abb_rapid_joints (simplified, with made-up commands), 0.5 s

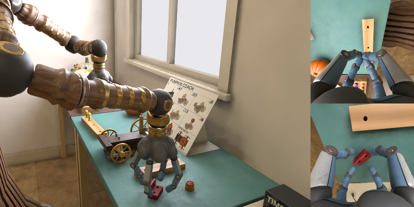R joints 89 67 -111 100 63 -75 64, 514 -557 42, 0 0 -100, 70 -71 0, 70, tips 0 -45 179, 45 0 179, 0 45 179, -45 0 178. L joints 42 61 -105 125 58 -95 134, 466 60 149, 0 0 -100, -66 -75 0, 3, tips 0 14 177, 13 2 178, 0 -9 178, -14 3 178. Torso joints 462. Base. Camera 196 -1237 546, 39 87 -29, 91 -40 3
T_ROB_R: MoveAbsJ [88.9,67.4,-111.2,99.7,63.3,-74.6,64.3], v10, fine, tool0;
T_ROB_R: g_MoveTo 70.5;
T_ROB_R: Set_thumb [0.0,-45.2,178.5];
T_ROB_R: Set_index [45.1,0.1,178.9];
T_ROB_R: Set_middle [-0.3,44.9,178.8];
T_ROB_R: Set_ring [-45.0,-0.1,178.5];
T_ROB_L: MoveAbsJ [42.0,61.3,-104.8,125.1,58.4,-95.4,133.8], v10, fine, tool0;
T_ROB_L: g_MoveTo 3.2;
T_ROB_L: Set_thumb [0.0,13.5,176.5];
T_ROB_L: Set_index [13.0,2.0,177.5];
T_ROB_L: Set_middle [-0.4,-9.3,177.5];
T_ROB_L: Set_ring [-13.6,2.6,177.8];
Set_torso [462.3];
Set_base [0.0,0.0,0.0];

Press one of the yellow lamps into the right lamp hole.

T_ROB_R: MoveAbsJ [88.7,65.8,-112.1,97.7,61.8,-73.2,63.7], v50, fine, tool0;
T_ROB_R: g_MoveTo 47.2;
T_ROB_R: Set_thumb [0.0,-33.2,178.6];
T_ROB_R: Set_index [32.2,0.1,178.9];
T_ROB_R: Set_middle [-0.4,32.0,178.8];
T_ROB_R: Set_ring [-33.2,-0.1,178.5];
T_ROB_L: g_MoveTo 0.5;
T_ROB_L: Set_thumb [0.0,13.2,176.3];
T_ROB_L: Set_index [10.2,3.0,176.6];
T_ROB_L: Set_middle [1.6,-6.3,176.5];
T_ROB_L: Set_ring [-9.7,3.6,176.9];
Set_base [0.0,-0.1,0.0];
